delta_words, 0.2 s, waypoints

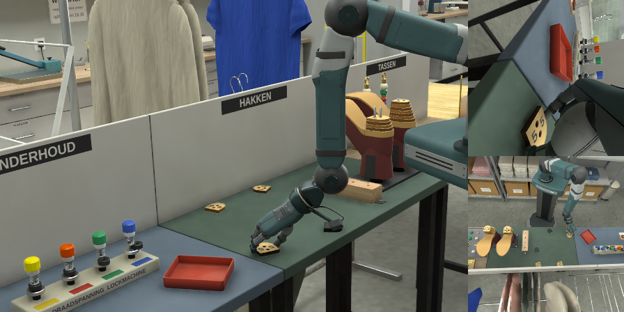R 49 626 1397, -26 82 51, -89 0 -46, 30, tips 15 14 124, 15 76 125, 6 43 71. Base. Camera 1440, -1 28 96, 100 4 0

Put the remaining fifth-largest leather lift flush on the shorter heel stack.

R up 1 away 1 tipnear 17 cw 18 tipright 6 close 14t501505499i501495499m500500498 B500500500
